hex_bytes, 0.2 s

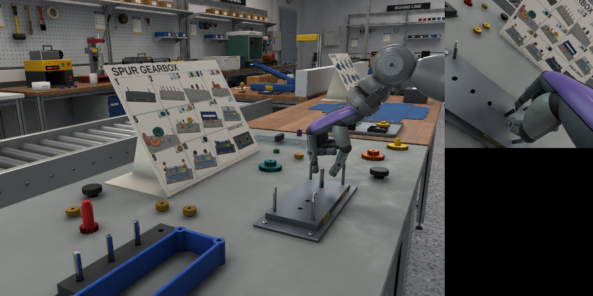R 199 229 703, -1 100 -4, -86 1 52, 5, tips 15 30 122, 15 65 123, 7 34 82, -8 30 73, -18 31 65. Base. Camera 1137, -1 25 97, 100 2 0

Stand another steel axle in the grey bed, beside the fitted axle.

857827725800800800F178008008008008008008028098117F980881B800800800800800800
